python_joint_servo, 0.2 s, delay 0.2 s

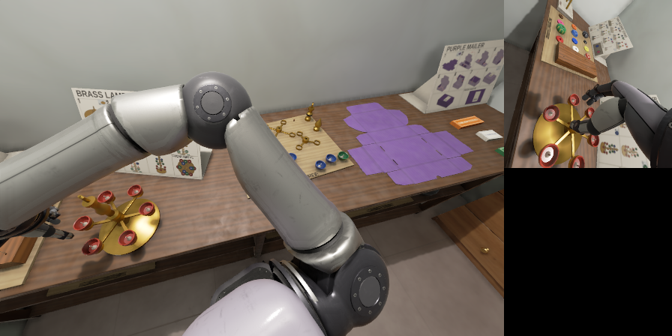R joints 127 -8 76 87 -86 -56 67, 410 259 197, 0 0 -100, 83 56 0, 41, tips 12 12 105, 20 66 106, 5 66 106, -8 34 52. Torso joints 693. Base. Head -31 54. Camera 113 -37 557, 51 -30 -81, -51 -86 0
arm.servo_j([2.225, -0.141, 1.327, 1.522, -1.492, -0.975, 1.161])
arm.gripper.move(0.041)
arm.move_thumb(0.012, 0.012, 0.105)
arm.move_index(0.020, 0.066, 0.106)
arm.move_middle(0.005, 0.066, 0.106)
arm.move_ring(-0.008, 0.034, 0.052)
torso.move(0.693)
base.move(0.000, 0.000, 0.000)
head.move(-0.538, 0.941)

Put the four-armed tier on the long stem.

arm.servo_j([2.295, 0.155, 1.375, 1.675, -1.406, -1.062, 1.021])
arm.gripper.move(0.039)
arm.move_thumb(0.012, 0.013, 0.105)
arm.move_index(0.020, 0.065, 0.105)
arm.move_middle(0.005, 0.065, 0.106)
arm.move_ring(-0.008, 0.034, 0.056)
